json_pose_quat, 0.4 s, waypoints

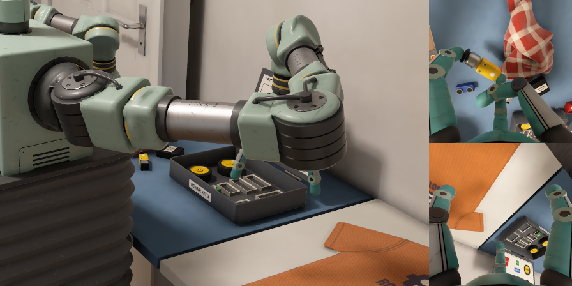R 359 -350 981, 0 0 -100, 0 100 0, 142, tips 0 -82 147, 71 41 147, -71 41 147. L 408 289 869, 15 16 -98, 88 44 20, 56, tips 0 -28 102, 60 -34 147, -10 -5 147. Base. Camera -532 -1134 1494, 63 68 -37, 75 -66 6
{"right": {"position": [0.359, -0.350, 0.981], "rotation": [0.001, 0.000, -1.000, 0.001], "gripper": 0.142, "thumb": [0.000, -0.082, 0.147], "index": [0.071, 0.041, 0.147], "middle": [-0.071, 0.041, 0.147]}, "left": {"position": [0.408, 0.289, 0.869], "rotation": [0.021, 0.520, 0.848, 0.105], "gripper": 0.056, "thumb": [0.000, -0.028, 0.102], "index": [0.060, -0.034, 0.147], "middle": [-0.010, -0.005, 0.147]}, "base": [0.000, 0.000, 0.000]}

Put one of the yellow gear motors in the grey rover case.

{"right": {"position": [0.360, -0.351, 0.981]}, "left": {"position": [0.471, 0.128, 0.884], "rotation": [0.048, 0.676, 0.728, 0.098], "gripper": 0.041, "thumb": [0.000, -0.029, 0.102], "index": [0.051, -0.030, 0.148], "middle": [-0.003, -0.007, 0.145]}}
